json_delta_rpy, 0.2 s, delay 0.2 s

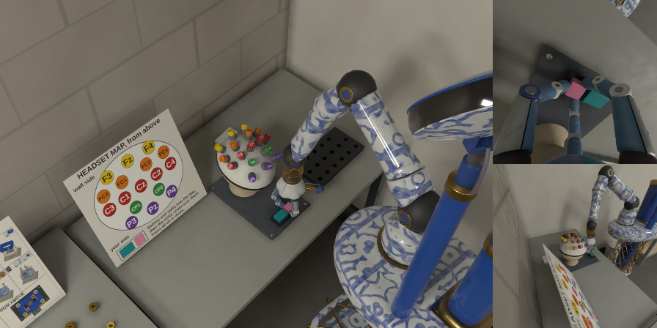R 443 80 774, -2 3 -100, -16 99 3, 24, tips 0 -18 144, 20 10 146, -18 9 145. Base. Camera -300 816 2331, 49 -37 -79, -61 -79 -1

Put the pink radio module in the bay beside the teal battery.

{"arm": {"grip": 0.18, "thumb": {"thumb_x": 0.0, "thumb_y": -6.7, "thumb_z": 2.6}, "index": {"index_x": 11.2, "index_y": 5.1, "index_z": 4.6}, "middle": {"middle_x": -11.1, "middle_y": 5.5, "middle_z": 4.5}}}
